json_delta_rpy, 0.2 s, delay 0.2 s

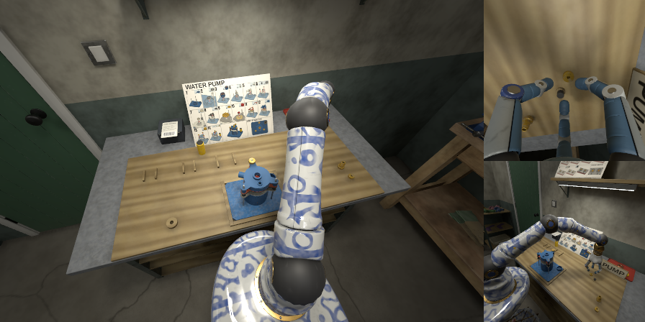R 556 -321 83, 1 0 -100, 74 -67 1, 41, tips 0 -28 146, 24 14 146, -25 14 147. Base. Camera 14 131 703, 62 -17 -77, -26 -97 0

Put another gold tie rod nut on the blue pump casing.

{"arm": {"position": {"x": 2.8, "y": 0.3, "z": -8.9}, "rotation": {"roll": 0.2, "pitch": 0.1, "yaw": 4.3}}}
